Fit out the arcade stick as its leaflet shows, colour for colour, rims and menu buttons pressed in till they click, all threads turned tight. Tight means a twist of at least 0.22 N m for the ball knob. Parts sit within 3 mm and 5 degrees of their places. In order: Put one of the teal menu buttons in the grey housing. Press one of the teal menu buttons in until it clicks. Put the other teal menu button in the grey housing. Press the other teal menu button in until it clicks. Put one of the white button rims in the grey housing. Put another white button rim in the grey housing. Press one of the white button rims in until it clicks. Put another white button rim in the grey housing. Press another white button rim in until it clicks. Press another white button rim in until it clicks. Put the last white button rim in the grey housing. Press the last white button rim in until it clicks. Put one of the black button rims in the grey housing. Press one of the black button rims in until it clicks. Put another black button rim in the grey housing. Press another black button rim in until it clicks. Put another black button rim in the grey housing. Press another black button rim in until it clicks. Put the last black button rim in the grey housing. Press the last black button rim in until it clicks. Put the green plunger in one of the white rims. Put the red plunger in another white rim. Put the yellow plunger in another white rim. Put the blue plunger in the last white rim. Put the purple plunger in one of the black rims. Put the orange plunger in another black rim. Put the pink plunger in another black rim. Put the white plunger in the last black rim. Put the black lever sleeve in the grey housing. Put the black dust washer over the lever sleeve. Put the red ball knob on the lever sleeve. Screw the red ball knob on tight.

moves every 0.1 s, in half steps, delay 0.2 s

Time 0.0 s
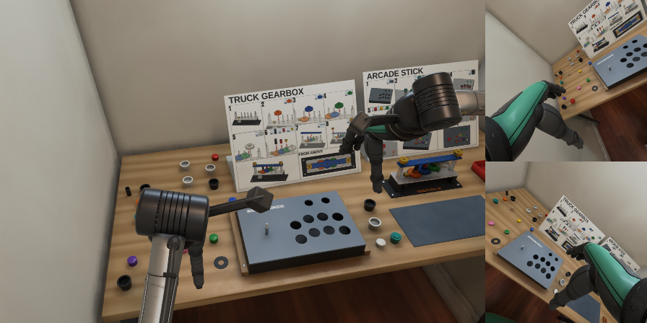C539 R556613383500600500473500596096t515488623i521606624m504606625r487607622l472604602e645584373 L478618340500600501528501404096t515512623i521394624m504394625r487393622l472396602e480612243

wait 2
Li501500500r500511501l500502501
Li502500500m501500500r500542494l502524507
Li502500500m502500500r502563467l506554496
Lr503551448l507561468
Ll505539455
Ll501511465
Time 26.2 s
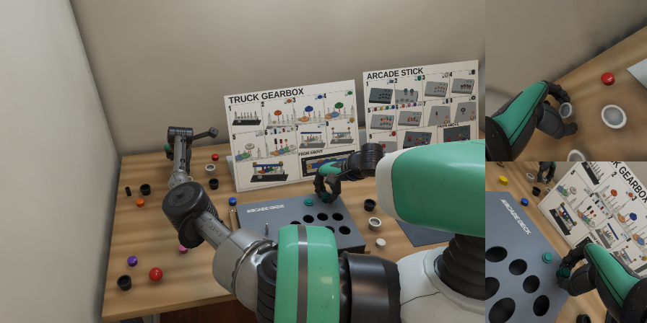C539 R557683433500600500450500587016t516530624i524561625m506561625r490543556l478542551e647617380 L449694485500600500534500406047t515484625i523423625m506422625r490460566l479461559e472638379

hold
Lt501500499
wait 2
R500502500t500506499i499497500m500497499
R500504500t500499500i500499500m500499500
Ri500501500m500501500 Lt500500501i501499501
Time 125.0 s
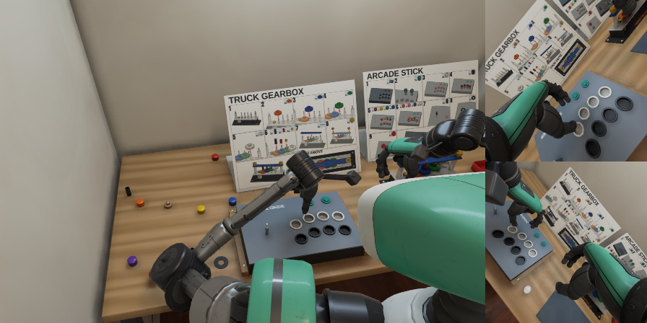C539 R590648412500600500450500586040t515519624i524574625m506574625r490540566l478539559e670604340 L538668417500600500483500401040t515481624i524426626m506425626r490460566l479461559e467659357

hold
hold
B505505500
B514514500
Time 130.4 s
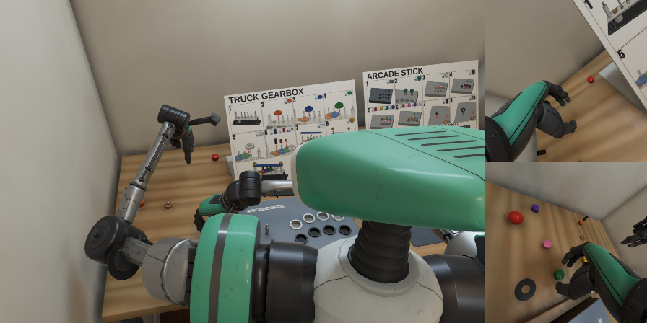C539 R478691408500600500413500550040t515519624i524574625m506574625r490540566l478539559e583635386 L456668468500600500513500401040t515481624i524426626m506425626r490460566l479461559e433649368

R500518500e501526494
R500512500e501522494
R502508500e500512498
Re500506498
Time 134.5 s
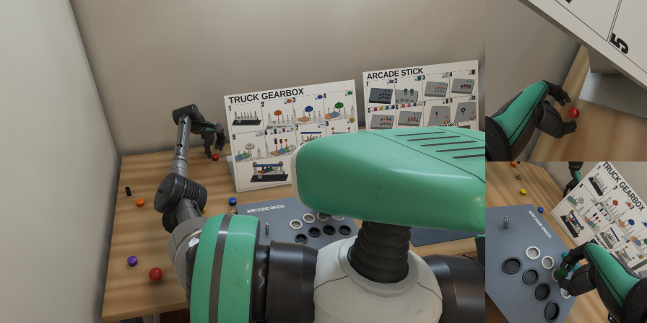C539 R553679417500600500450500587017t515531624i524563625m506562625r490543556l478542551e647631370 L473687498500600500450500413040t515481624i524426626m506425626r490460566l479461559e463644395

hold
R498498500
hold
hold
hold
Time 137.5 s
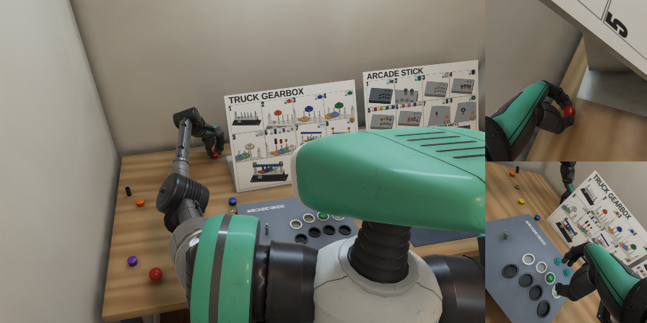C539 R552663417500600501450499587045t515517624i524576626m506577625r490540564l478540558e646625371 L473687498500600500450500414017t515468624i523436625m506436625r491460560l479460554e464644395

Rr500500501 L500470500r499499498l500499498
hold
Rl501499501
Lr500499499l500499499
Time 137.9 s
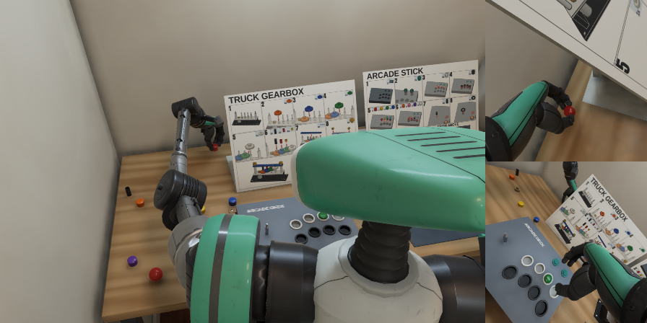C539 R553662417500600500450500587045t515517624i524576626m506577625r490540566l479539560e646624371 L473682498500600500450500414017t515468624i523436625m506436625r490459557l479459552e463642395

B500499501
B498494510
Lt500491497r500499499 B495484526
B493472544
B491463557
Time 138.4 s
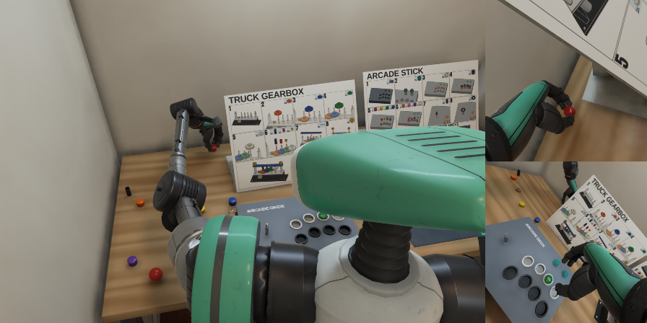C539 R551663416500600500446500584045t515517624i524576626m506577625r490540566l479539560e647624373 L468683493500600500454500411017t515468624i523436625m506436625r490458556l478458551e463642391

B490459564
B490459565
B492463560
B493470548
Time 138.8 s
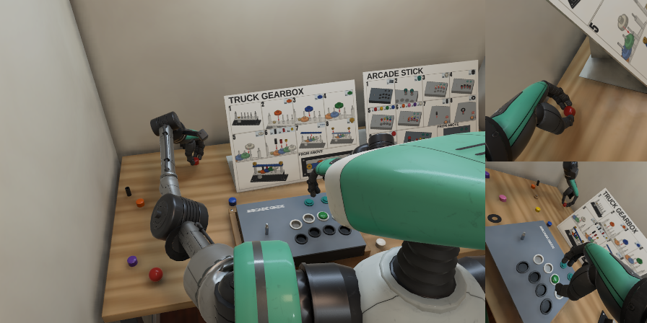C539 R549662410500600501432499573045t515517624i524576626m506577625r490540566l479539560e650624385 L454681470500600500471500404017t514468624i523436625m506436625r490458556l478458551e466642371

B495481531
hold
hold
hold
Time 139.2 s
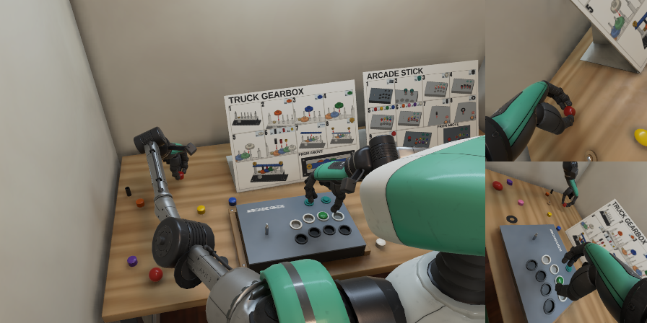C539 R548662408500600500426499568045t515517624i524576626m506577625r490540566l479539560e651624392 L448681461500600500478500402017t514468624i523436625m506436625r490458556l478458551e469642360

hold
hold
R522484501 L522492489
R540466503 L542490475
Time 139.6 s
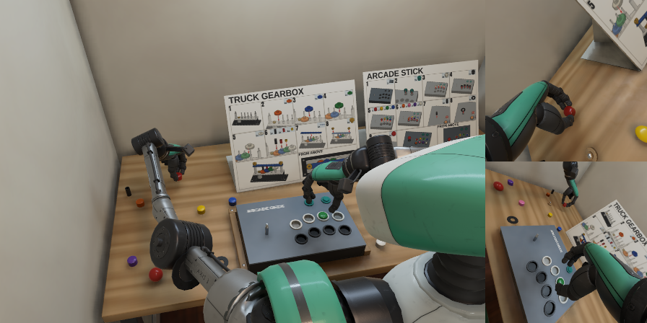C539 R548663408500600500427500568045t515517624i524576626m506577625r490540566l479539560e651624392 L448682461500600500478500402017t514468624i523436625m506436625r490458556l478458551e469642360

R560446504 L566486458
R572438505 L583480448500498498500
R568444505 L596478442
R550458504 L598476442
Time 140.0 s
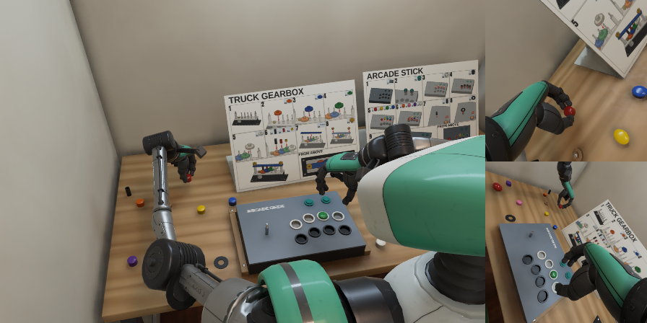C539 R559653409500600501427499568045t515517624i524576626m506577625r490540566l479539560e661621387 L460679454499600500478500402017t514468624i523436625m506436625r490458556l478458551e463652350

R526478503 L596478442
R508492503 L592478443498498498500
R500498500 L592478443
L594476443
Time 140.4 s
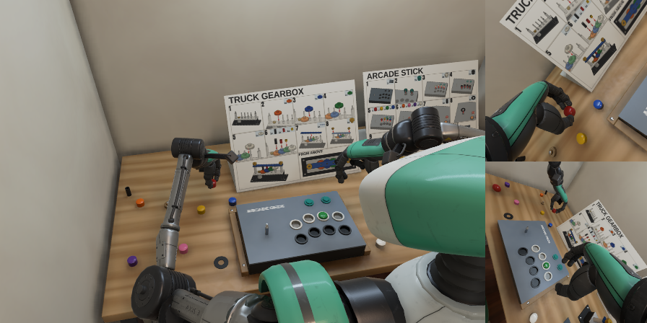C539 R565648409500600500427499568045t515517624i524576626m506577625r490540566l479539560e666619383 L480675442499600501479501402017t514468624i523436625m506436625r490458556l478458551e460658341

L596476442498498500500
L596476442
L596476444
L596480444
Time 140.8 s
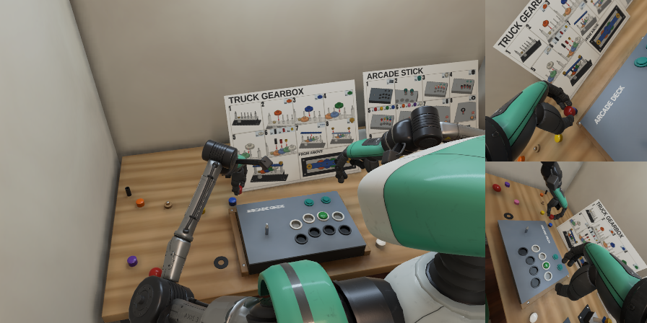C539 R565647409500600500427500568045t515517624i524576626m506577625r490540566l479539560e666619383 L501669429499600501481500402017t514468624i523436625m506436625r490458556l478458551e460660339

L596484442
L596490442498498498500
L594502443t502491498m500504499r500499500
L585518448500498500500e525516513
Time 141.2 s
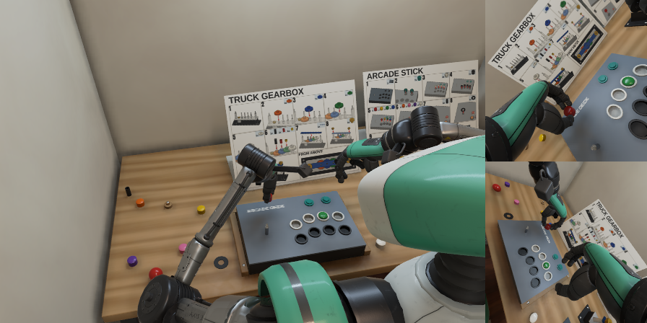C539 R565647409500600500427500568045t515517624i524576626m506577625r490540566l479539560e666619383 L521667417500600500482500402017t514468624i523436625m506436625r490458556l478458551e464663342

L561536461
L535546476
L515540490
L504528497
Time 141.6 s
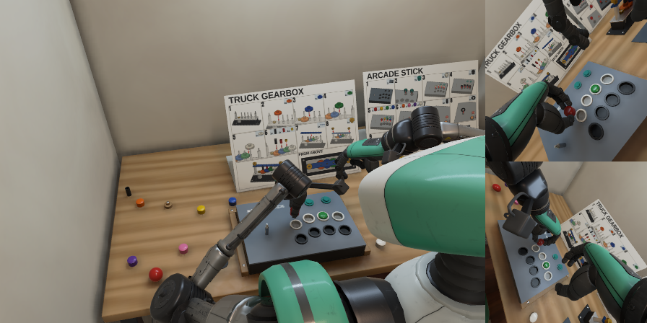C539 R565647409500600500427500568045t515517624i524576626m506577625r490540566l479539560e666619384 L533675410499600500483500402017t515468624i523436625m506436625r490457556l478458551e468667342

hold
L500504500
hold
hold
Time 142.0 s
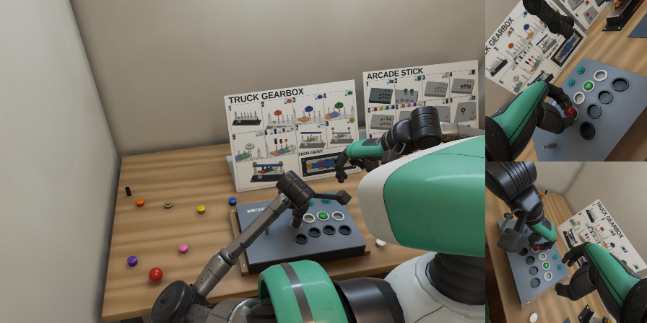C539 R565647409500600500427500568045t515517624i524576626m506577625r490540566l479539560e666619384 L533677410500600500483500402017t515468624i523436625m506436625r490457556l478458551e468668340

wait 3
L498506498
L496510498
L496510498
L498506502
L498506502
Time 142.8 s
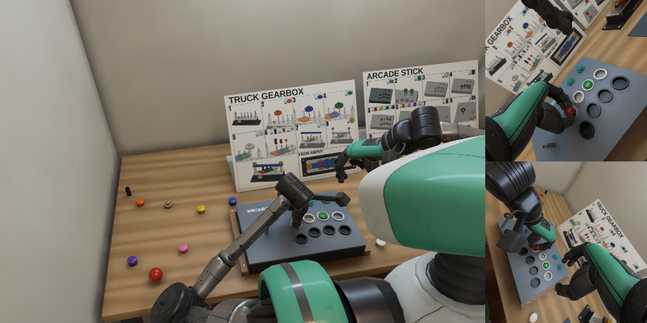C539 R565647409500600500427500568045t515517624i524576626m506577625r490540566l479539560e666619383 L532679410500600500483500402017t515468624i523436625m506436625r490457556l478458551e468669339

L500506502
L500508500
L500508500t500489497i500507498m500506498
L500506500
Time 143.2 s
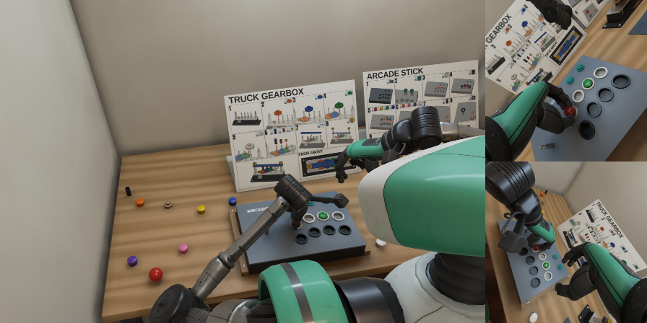C539 R565647409500600500427500568045t515517624i524576626m506577625r490540566l479539560e666619383 L532680410500600500483500402017t515469624i523436625m506436625r490457556l478458551e467669338

hold
hold
L500502500t500494498i499503499m500502499
Lt501500500i499500500m500501500
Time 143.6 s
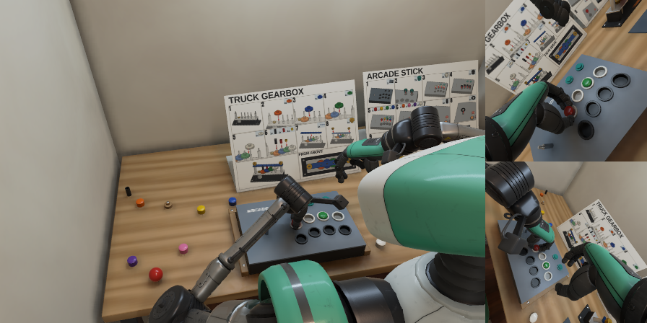C539 R565647409500600500427500568045t515517624i524576626m506577625r490540566l479539560e666619384 L532681410500600500483500402017t514469624i524437625m506436625r490457556l478458551e467669338

Lt500501500i500499500m500499500
Lt500501500i500498500m500498500
Lt500501500i500497500m500497500
L500498500t500502500i500497500m500496501
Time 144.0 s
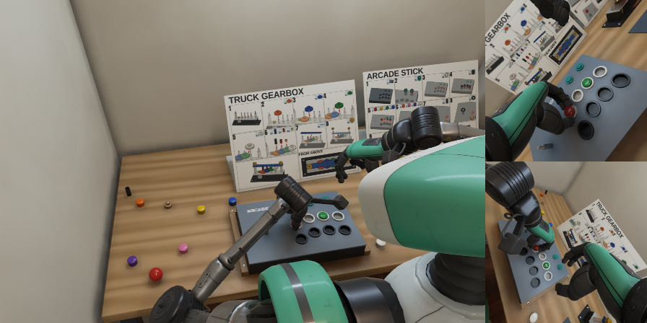C539 R565647409500600500427500568045t515517624i524576626m506577625r490540566l479539560e666619383 L532681410500600500483500402020t515471624i524436625m506436624r490457556l478458551e467669338

L498478500t500509500i500492500m500489501r500502503l500501501
L489458505i500492500m500487501r500503504l500502505
L464452516500494500500m500493500r500502506l500501504
L434460526500486500500m500499500l500501503
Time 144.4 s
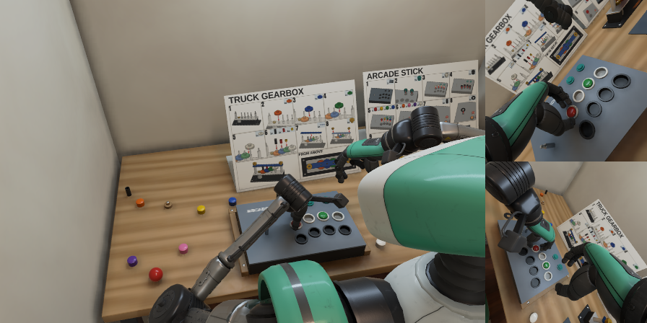C539 R565647409500600500427500568045t515517624i524576626m506577625r490540566l479539560e666619384 L531676411500600500483500401038t515479624i524427625m506425625r490459559l478460554e467668339

L411476535500484500500l500500502
L400492540500484500500r500500502
L398506539500486500500r500500502l501500502
L398514539500486500500r500500502
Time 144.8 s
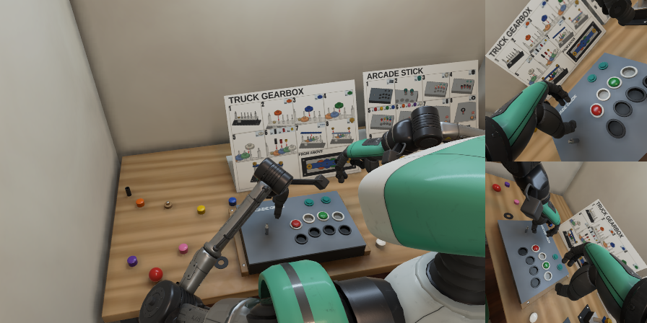C539 R565647409500600500427500568045t515517624i524576626m506577625r490540566l479539560e666619383 L515671417500600500493500400040t515480624i524426625m506425625r490460563l478460557e462664337

L398518539500486500500r500500502l500500502
L398518539500486500500r500500502l500500502
L398520539500486500500
L398520539502486500500l501501501
